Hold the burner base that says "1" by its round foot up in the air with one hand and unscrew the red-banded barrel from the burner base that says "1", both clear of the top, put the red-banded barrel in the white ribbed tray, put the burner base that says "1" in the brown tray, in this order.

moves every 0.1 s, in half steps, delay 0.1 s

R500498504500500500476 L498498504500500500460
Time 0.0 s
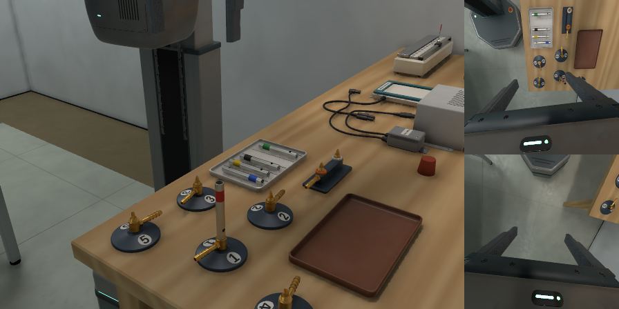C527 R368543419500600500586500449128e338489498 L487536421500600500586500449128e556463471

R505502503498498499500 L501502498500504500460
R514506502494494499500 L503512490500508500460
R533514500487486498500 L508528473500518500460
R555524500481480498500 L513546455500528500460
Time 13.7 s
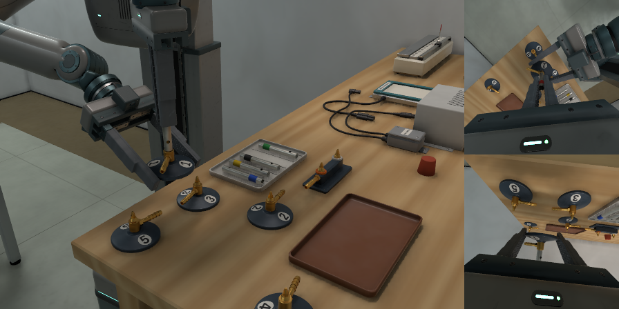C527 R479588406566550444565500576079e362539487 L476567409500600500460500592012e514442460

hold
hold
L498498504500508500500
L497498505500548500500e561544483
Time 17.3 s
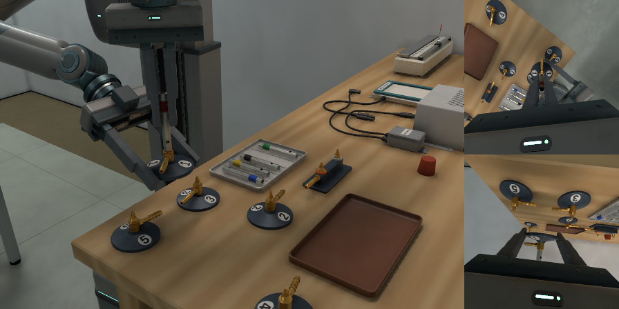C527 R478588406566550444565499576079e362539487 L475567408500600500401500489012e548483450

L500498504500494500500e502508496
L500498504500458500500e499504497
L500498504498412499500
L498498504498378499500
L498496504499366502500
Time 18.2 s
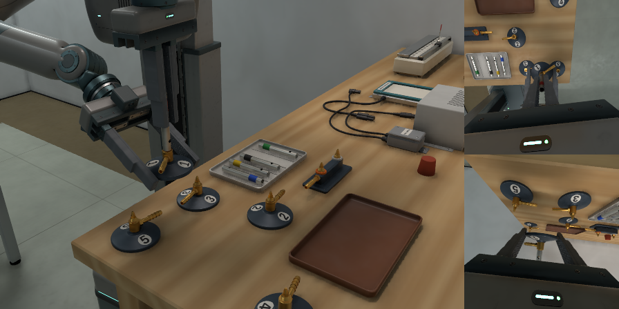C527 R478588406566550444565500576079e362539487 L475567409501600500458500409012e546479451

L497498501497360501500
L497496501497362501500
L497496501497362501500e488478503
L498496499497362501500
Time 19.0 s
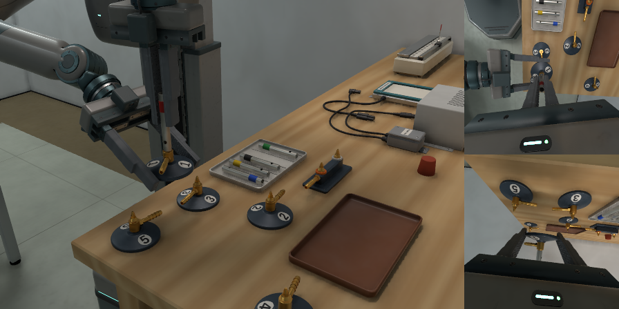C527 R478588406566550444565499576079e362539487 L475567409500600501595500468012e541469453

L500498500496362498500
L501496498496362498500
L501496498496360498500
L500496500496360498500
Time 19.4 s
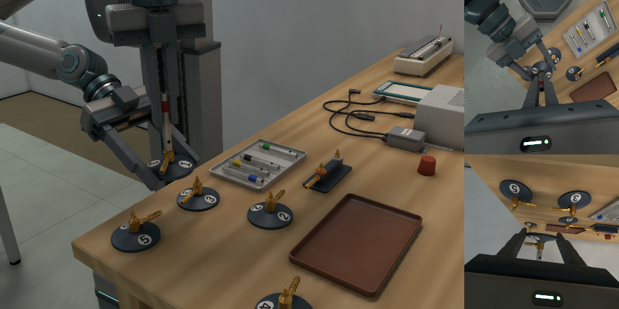C527 R479588406566550444565499576079e362539487 L475567409500600501588499548012e537462454

L500496500496360498500
L500496500496362498500
L500496500498362499500
L500498500496366498500
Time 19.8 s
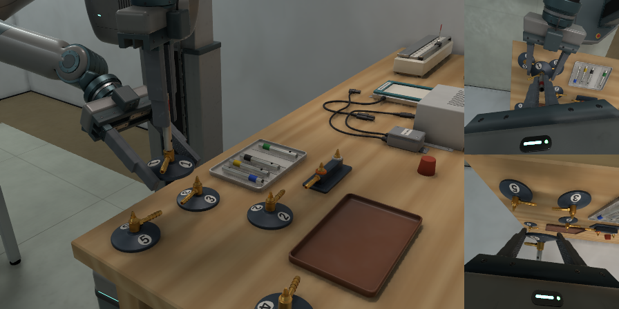C527 R479588406566550444565500576079e362539487 L475567409500600501523499597012e529453457

L500496500496402498500
L500496500496448498500
hold
L502498501
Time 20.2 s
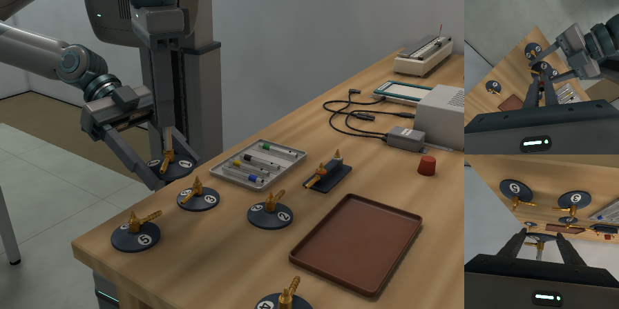C527 R479588406566550444565500576079e362539487 L475567409500600501463499593012e521447458

hold
L499498502497500501511
hold
L498496504498506499500
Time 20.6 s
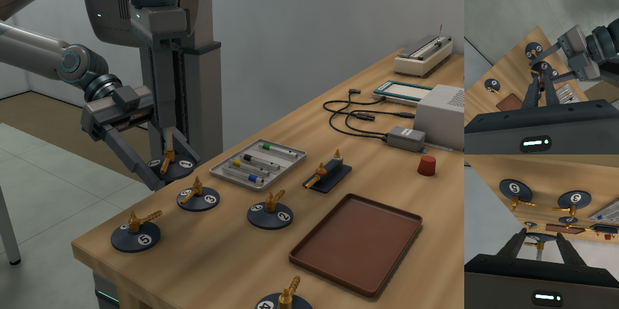C527 R479588406566550444565500576079e362539487 L475567409500600501460499591024e521447458

L500496504498544499500e532530489
L500498504498588499500
L501498503500622500500
L502498501500634500500
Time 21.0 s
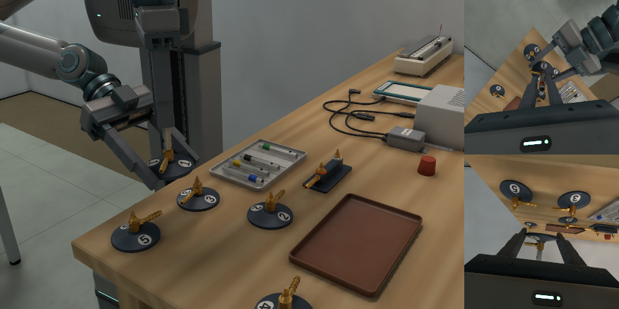C527 R478588407566550444565499576079e362539487 L475567409500600500480500598023e526450458

L499498502501638498500
L498498504500638500500
L498498504500638500500
L500496504500638500500
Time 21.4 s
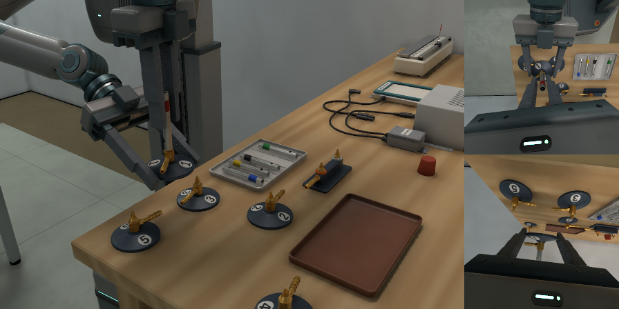C527 R479588406566550444565500576079e362539487 L475567409500600500558500581023e535460455

L500498504500638500500
L500498504501638498500
L498498504500640500500
L498496504500640500500
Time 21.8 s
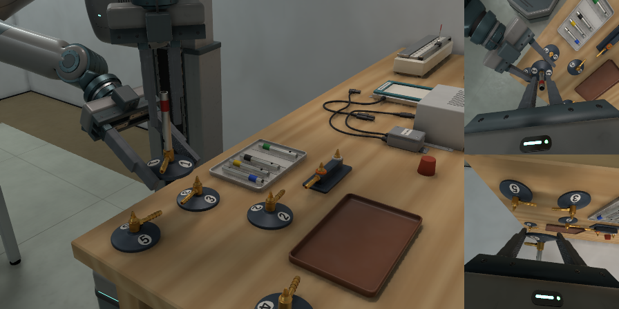C527 R478588406566550444565500576079e362539487 L475567409500600500598500522023e541468453

L499498502500640500500
L501498503498638499500
L501498503498638499500
L500498504501638498500
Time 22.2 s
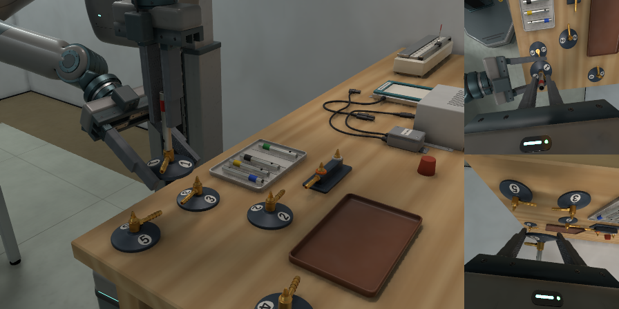C527 R479588406566550444565500576079e362539487 L475567409500600500575500434023e544474452

L498496504501636498500
L498498504500634500500
L498498504500634500500
L500498504500636500500
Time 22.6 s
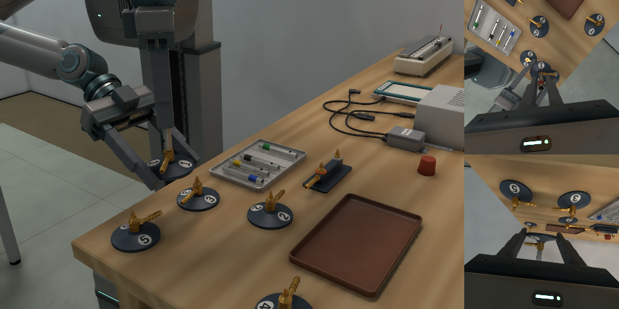C527 R478588406566550444565500576079e362539487 L475567409500600500503500400023e546478451

L500496504500638500500
L498496504500640500500
L499496502500640500500
L501498503498636499500
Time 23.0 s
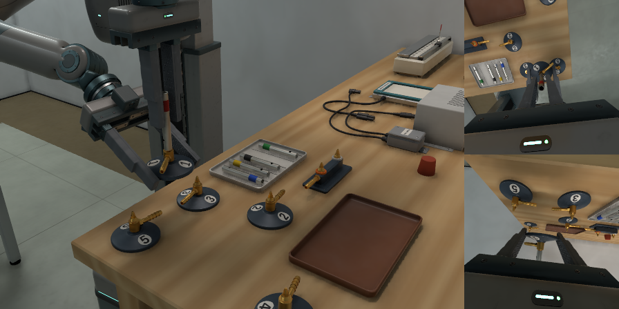C527 R478588406566550444565500576079e362539487 L475567409500600500428500430023e547481451

L501498503500602500500
L498498504500556500500
hold
hold
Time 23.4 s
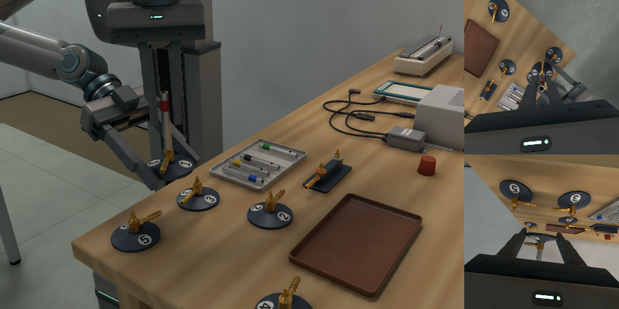C527 R479588406566550444565500576079e362539487 L476567409500600500401500487023e548483450

hold
L500496504500500500477
hold
hold
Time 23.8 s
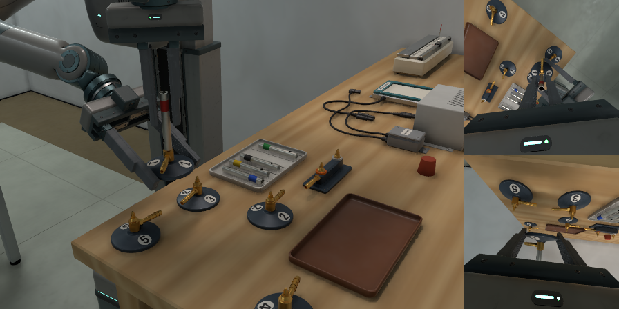C527 R478588406566550444565500576079e362539487 L475567409500600500401500489022e548483450

hold
L499498502500496500500
L499498502500462500500
L499498502498418499500e495496497
L498496504498382499500
